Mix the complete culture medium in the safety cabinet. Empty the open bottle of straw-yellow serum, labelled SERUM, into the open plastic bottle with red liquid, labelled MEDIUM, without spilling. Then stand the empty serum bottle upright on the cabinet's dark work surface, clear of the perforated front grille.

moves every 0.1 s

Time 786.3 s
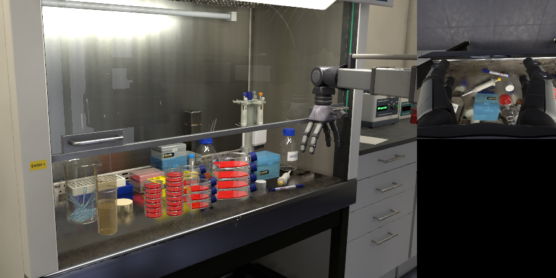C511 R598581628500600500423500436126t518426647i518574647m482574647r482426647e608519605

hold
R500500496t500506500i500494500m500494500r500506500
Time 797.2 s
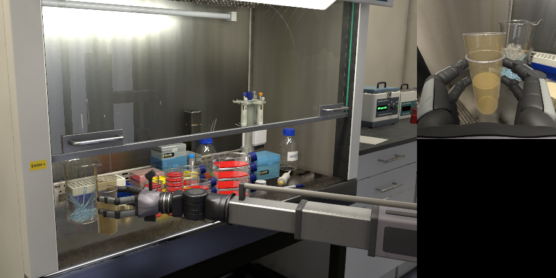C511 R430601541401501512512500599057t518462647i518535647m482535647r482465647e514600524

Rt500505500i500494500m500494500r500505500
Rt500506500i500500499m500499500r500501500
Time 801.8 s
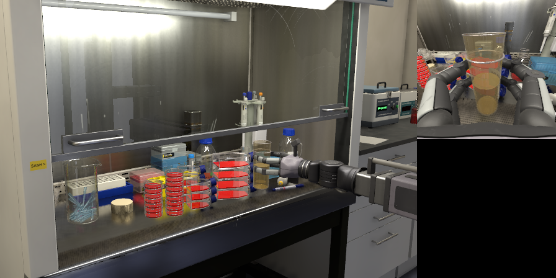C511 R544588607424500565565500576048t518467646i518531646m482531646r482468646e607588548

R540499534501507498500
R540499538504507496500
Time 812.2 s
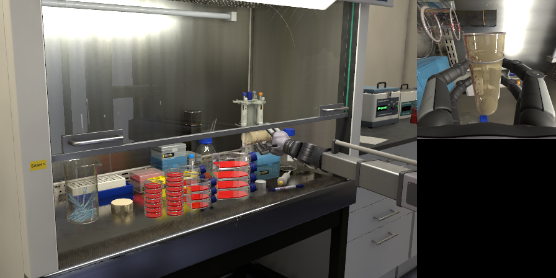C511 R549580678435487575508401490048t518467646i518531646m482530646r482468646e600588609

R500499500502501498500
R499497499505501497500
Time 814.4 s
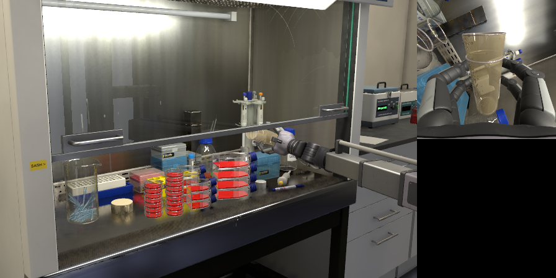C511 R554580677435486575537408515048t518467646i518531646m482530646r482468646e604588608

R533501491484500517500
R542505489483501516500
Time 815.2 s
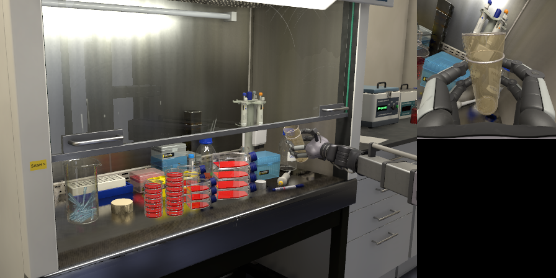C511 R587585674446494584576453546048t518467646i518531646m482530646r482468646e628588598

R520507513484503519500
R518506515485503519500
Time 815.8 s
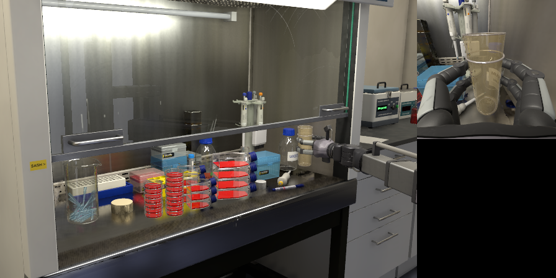C511 R597588681453500588588497547048t518467646i518531646m482530646r482468646e633588603

hold
hold
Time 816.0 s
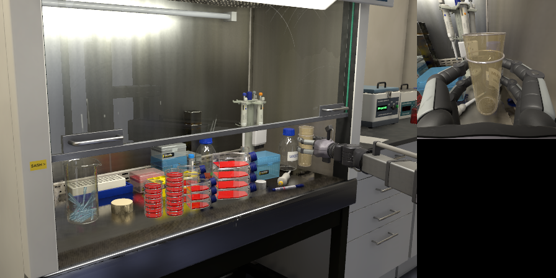C511 R598588682453500588588500547048t518467646i518531646m482530646r482468646e633588603

hold
hold
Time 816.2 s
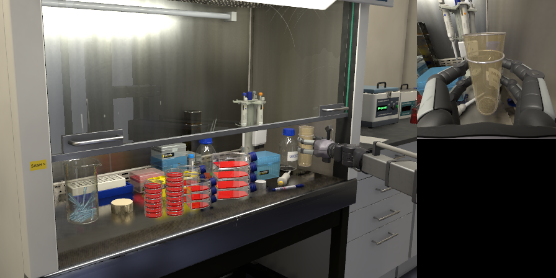C511 R598588682453500588588500547048t518467646i518531646m482530646r482468646e633588603

hold
hold
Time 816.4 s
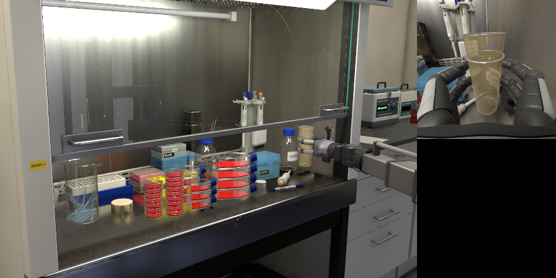C511 R598588682453500588588500547048t518467646i518531646m482530646r482468646e633588603

hold
hold
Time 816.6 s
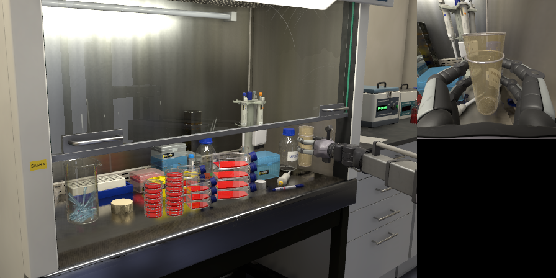C511 R598588682453500588588500547048t518467646i518531646m482530646r482468646e633588603

hold
hold
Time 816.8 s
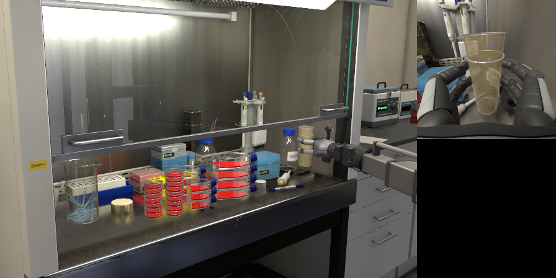C511 R598588682453500588588500547048t518467646i518531646m482530646r482468646e633588603

hold
hold
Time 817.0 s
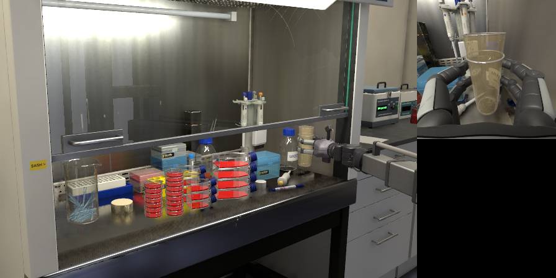C511 R598588682453500588588500547048t518467646i518531646m482530646r482468646e633588603

hold
hold
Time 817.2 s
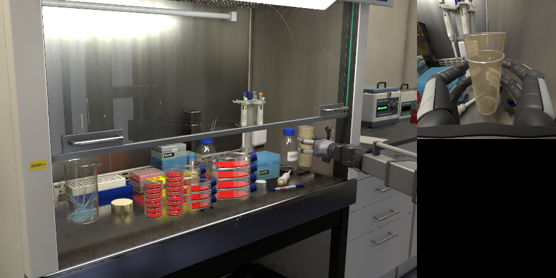C511 R598588682453500588588500547048t518467646i518531646m482530646r482468646e633588603

hold
hold
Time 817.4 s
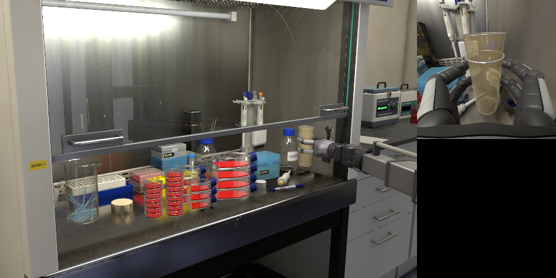C511 R598588682453500588588500547048t518467646i518531646m482530646r482468646e633588603

hold
R500501500
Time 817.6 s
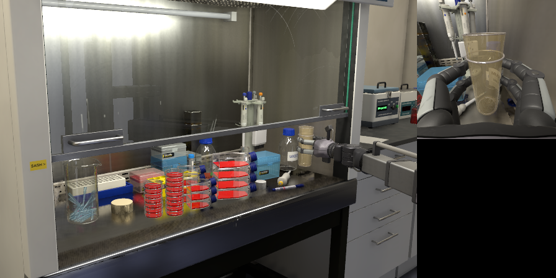C511 R598588682453500588588500547048t518467646i518531646m482530646r482468646e633588603

R500507500e500506500
R500515500e500515500
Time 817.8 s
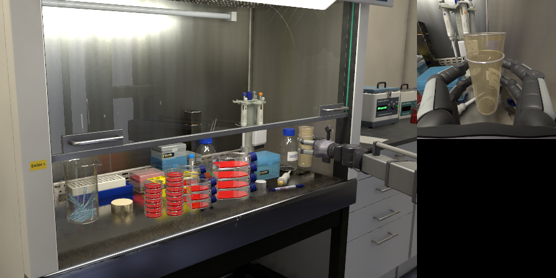C511 R598589682453501588588500547048t518467646i518531646m482530646r482468646e633589603

R500522500e500521500
R500525500e500523500
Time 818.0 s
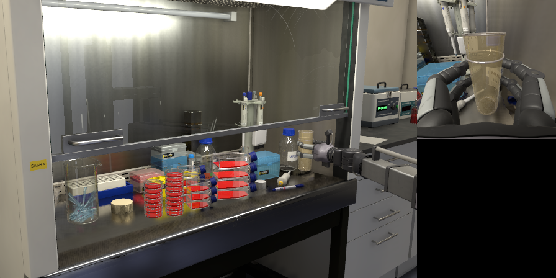C511 R598593682453501588588500547048t518467646i518531646m482530646r482468646e633593603

R500523500e500523500
R500516500e500517500
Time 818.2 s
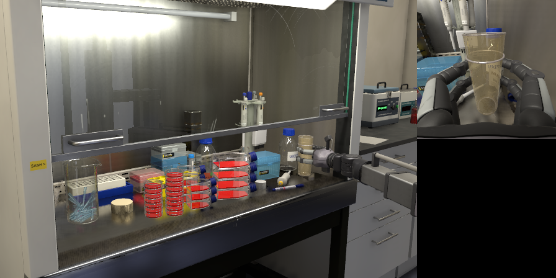C511 R598599682453501588588500547048t518467646i518531646m482530646r482468646e633599603

Re500508500
R500501500
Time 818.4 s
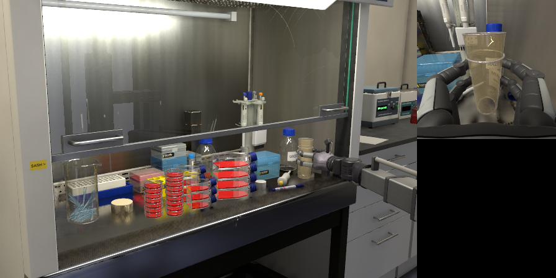C511 R598601682453501588588500547048t519467646i518531646m482530646r482468646e633601603

hold
hold
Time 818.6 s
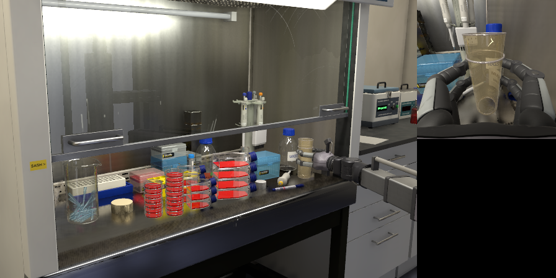C511 R598601682453501588588500547048t519467646i518531646m482530646r482468646e633600603

hold
hold
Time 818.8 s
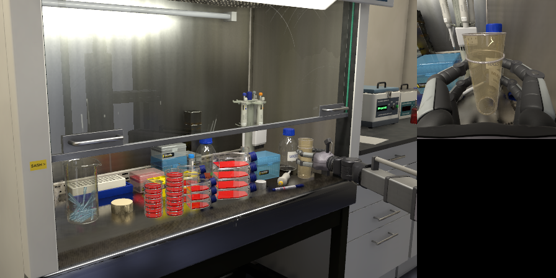C511 R598601682453501588588500547048t519467646i518531646m482530646r482468646e633600603

hold
Ri500479494m500479494r500522494
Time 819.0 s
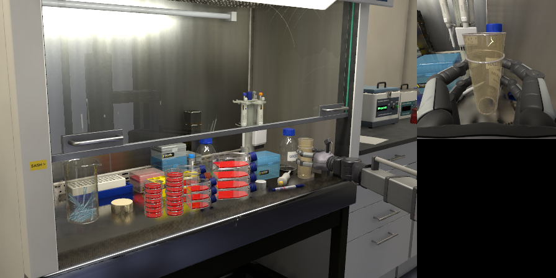C511 R598601682453501588588500547048t519467646i518531646m482530646r482468646e633600603

Rt500507499i500490498m500490498r500510498
Rt500499500i500500501m500500501r500500501
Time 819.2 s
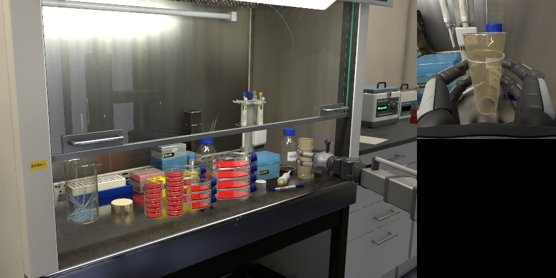C511 R598601682453501588588500547048t519467646i518531646m482531646r482468646e633600603

Rt500499500i500501500m500501500r500499500
Rt500499500i500501500m500501500r500499500
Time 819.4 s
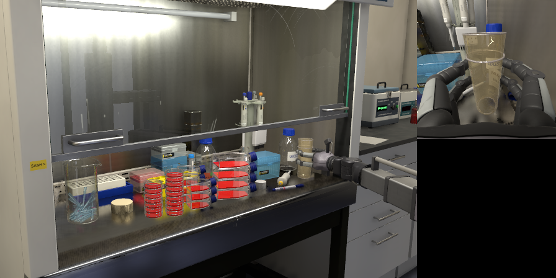C511 R598601682453501588588500547052t519465647i518533647m482533647r482466647e633600603

Rt500498499i500501499m500501499r500499499
Rt500496500i500503500m500503500r500497500
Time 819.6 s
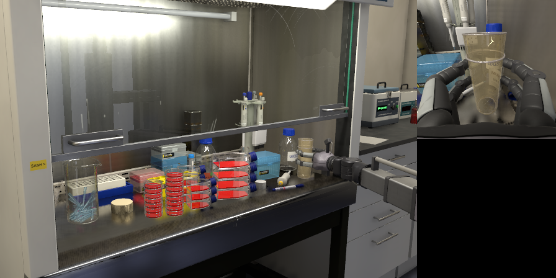C511 R598601682453501588588500547054t519465646i518534647m482533647r482466647e633600603

Rt500491500i500510500m500511500r500490500
Rt500488500i500514500m500514500r500487500
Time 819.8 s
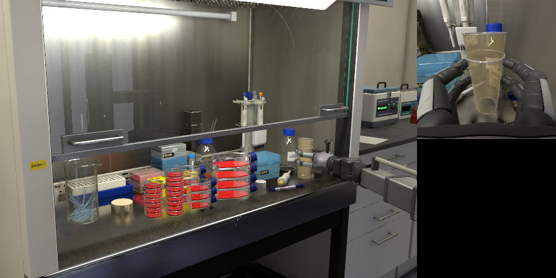C511 R598601682453501588588500547061t519461646i518537647m482537647r482462647e633600603

Rt500491500i500511500
Rt500496500
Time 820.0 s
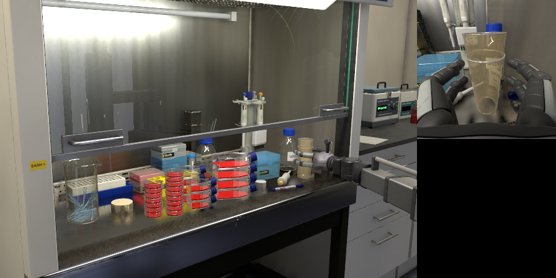C511 R598601682453501588588500547077t519453646i518546647m482546647r482454647e633600603

Ri500502500
hold
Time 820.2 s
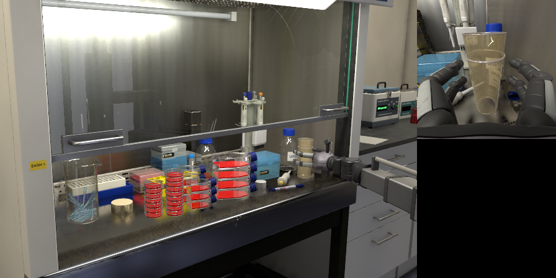C511 R598601682453501588588500547080t519452646i518548647m482547647r482453646e633600603

hold
hold
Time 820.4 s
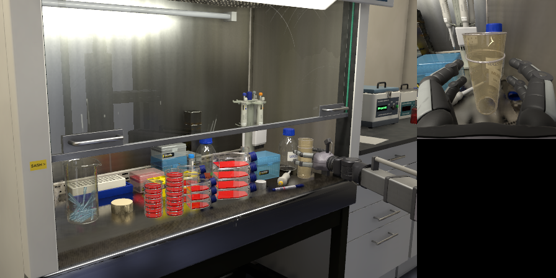C511 R598601682453501588588500547080t519452646i518548647m482548647r482452646e633600603

hold
hold
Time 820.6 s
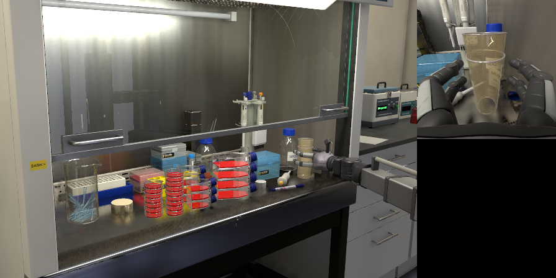C511 R598601682453501588588500547080t519452646i518548647m482548647r482452646e633600603

R502500497
R504500493
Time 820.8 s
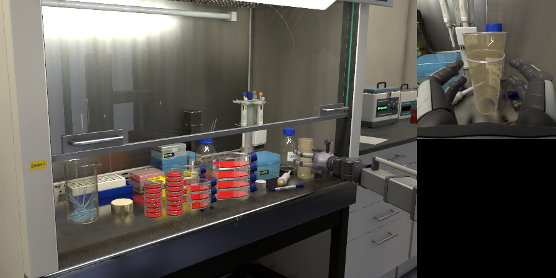C511 R598601681453501588588500547080t519452646i518548647m482548647r482452646e633600603

R507500486
R511500479
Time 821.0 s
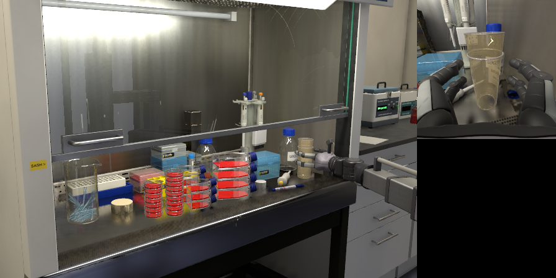C511 R599601680453501588588500547080t519452646i518548647m482548647r482452646e635600600

R514500468
R515500459
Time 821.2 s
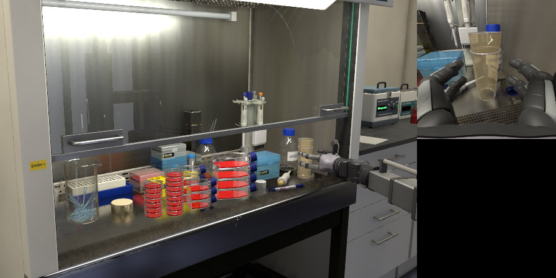C511 R602601672453501588588500547080t519452646i518548647m482548647r482452646e637600594

R514500454
R513500453
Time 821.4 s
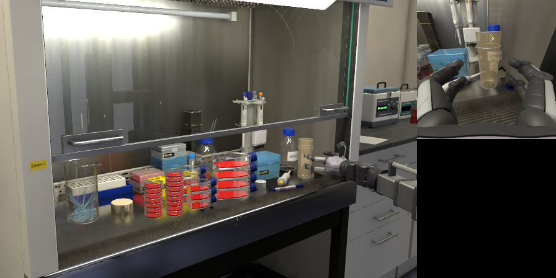C511 R606601662453501588588500547080t519452646i518548647m482548647r482452646e640600583

R511501459
R509500466
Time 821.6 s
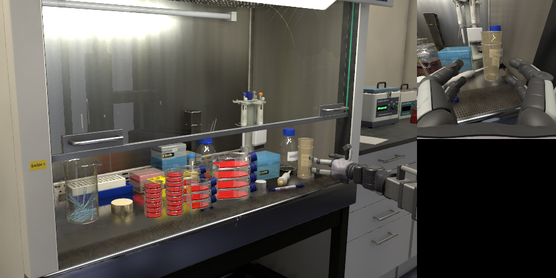C511 R608601653453501588588500547080t519452646i518548647m482548647r482452646e643600574

R506500476
R503500485
